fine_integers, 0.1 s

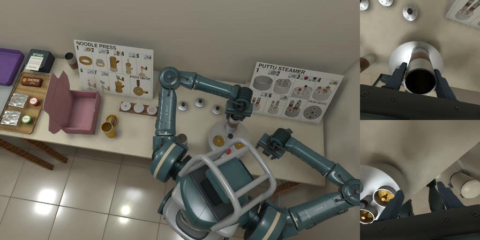R 361 -104 180, 0 0 -100, -8 -100 0, 72. L 407 96 233, -1 -2 -100, 43 -90 1, 55. Base. Camera -135 27 1395, 31 22 -93, 57 -82 0
36128,-10412,18013,-31356,1316,-52,7166,40671,9620,23256,30512,6897,-148,5536,0,0,0

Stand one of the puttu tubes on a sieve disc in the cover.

36126,-10414,18014,-31355,1316,-54,7166,40661,9615,23260,30511,6897,-147,6792,-2,10,0
